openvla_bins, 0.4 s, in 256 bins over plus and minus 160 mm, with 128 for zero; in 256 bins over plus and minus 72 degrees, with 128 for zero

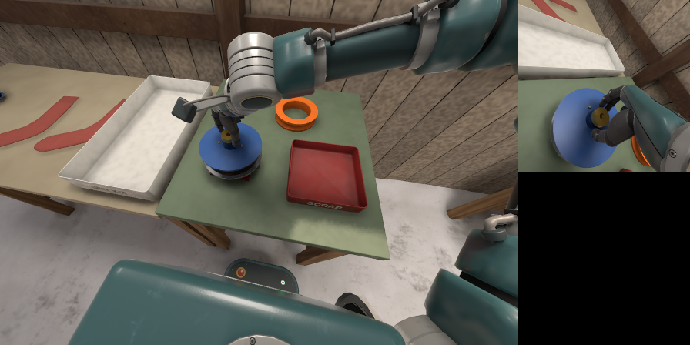R -75 -97 439, -1 52 86, -54 -72 43, 45, tips 15 16 125, 24 77 125, 6 77 125, -10 40 66, -21 39 60. Base. Camera 1289, 0 -52 -85

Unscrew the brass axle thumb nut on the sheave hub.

127 129 128 128 154 171 121 128 128 128 128 128 128 128 128 128 128 128 128 128 128 128 128 128 128
